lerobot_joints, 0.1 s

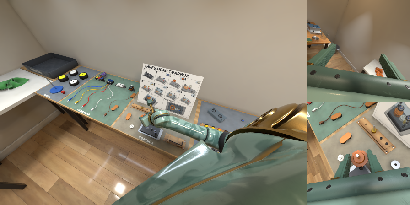R joints 6 30 -33 117 22 -71 -125, 453 -179 91, 71 13 -69, 17 -99 -1, 40. L joints 67 24 43 139 109 121 -59, 222 635 610, 32 95 -7, 91 -28 29, 110. Torso joints 427. Base. Head -31 48. Camera 106 -41 640, 57 -34 -75, -52 -85 0
{"right_j1.pos": 6.0, "right_j2.pos": 30.1, "right_j3.pos": -32.6, "right_j4.pos": 116.7, "right_j5.pos": 22.1, "right_j6.pos": -71.4, "right_j7.pos": -124.7, "right_grip.pos": 36, "left_j1.pos": 66.7, "left_j2.pos": 23.7, "left_j3.pos": 43.0, "left_j4.pos": 138.9, "left_j5.pos": 109.2, "left_j6.pos": 120.7, "left_j7.pos": -59.2, "left_grip.pos": 100, "t1.pos": 426.8, "forward.pos": 0.0, "left.pos": 0.0, "turn_left.pos": 0.0, "pan.pos": -31.3, "tilt.pos": 48.5}

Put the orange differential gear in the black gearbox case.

{"right_j1.pos": -1.7, "right_j2.pos": 30.9, "right_j3.pos": -32.8, "right_j4.pos": 122.6, "right_j5.pos": 16.4, "right_j6.pos": -71.4, "right_j7.pos": -122.3, "right_grip.pos": 1, "left_j1.pos": 66.8, "left_j2.pos": 23.7, "left_j3.pos": 42.9, "left_j4.pos": 138.9, "left_j5.pos": 109.2, "left_j6.pos": 120.8, "left_j7.pos": -59.3, "left_grip.pos": 100, "t1.pos": 426.1, "forward.pos": 0.1, "left.pos": 0.0, "turn_left.pos": 0.0, "pan.pos": -31.2, "tilt.pos": 48.4}
